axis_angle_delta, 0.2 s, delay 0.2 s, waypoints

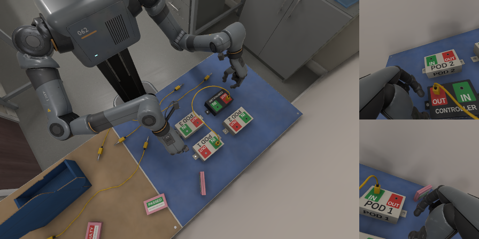R 607 -4 121, 1 26 -97, 98 -17 -3, 16, tips 17 24 123, 26 69 125, 6 44 74, -13 40 66. L 514 360 117, -8 -25 -97, -91 -37 17, 16, tips 16 -24 123, 25 -68 124, 6 -44 74, -13 -40 66. Base. Camera 714 -88 800, -27 20 -94, 61 80 -1

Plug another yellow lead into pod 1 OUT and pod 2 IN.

right position: -7.1 -7.4 -0.6; rotation: -0.98 -0.10 -0.16 18.1; gripper: 1.6; thumb: 0.0 0.0 0.0; index: 0.0 0.1 0.0; middle: 0.0 0.0 0.0; ring: 0.0 0.0 0.0
left position: -4.8 -0.4 -0.6; rotation: 0.99 -0.05 0.14 18.1; gripper: 1.6; thumb: 0.0 0.0 0.0; index: 0.0 0.0 0.0; middle: 0.0 0.0 0.0; ring: 0.0 0.0 -0.1
base: 0.0 0.0 0.0
